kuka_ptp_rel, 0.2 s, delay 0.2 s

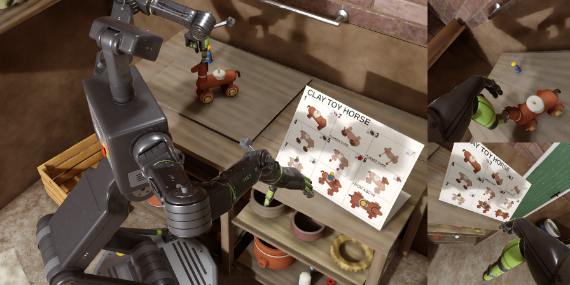R joints 19 118 -24 138 77 -42 52, 354 -348 196, 0 0 -100, 100 0 0, 96, tips 15 -12 123, 21 106 124, 4 106 125, -13 107 122, -28 104 102. L joints 126 59 -120 119 79 -111 135, 405 365 222, 1 2 -100, -10 -99 -2, 40, tips 15 -19 124, 24 -74 125, 7 -75 125, -10 -40 63, -21 -39 58. Torso joints 351. Base. Camera -204 -1163 1359, 28 66 -70, 91 -41 -3

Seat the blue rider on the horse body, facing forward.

R: PTP_REL {A1 0.00, A2 -0.05, A3 -0.14, A4 0.01, A5 -0.18, A6 0.06, A7 0.06}
L: PTP_REL {A1 -0.47, A2 1.44, A3 -1.33, A4 -7.79, A5 -3.74, A6 3.89, A7 -8.46}
L: GRIP(41.0)
L: SET_ring({ring_x 0.0, ring_y 0.0, ring_z 1.0})
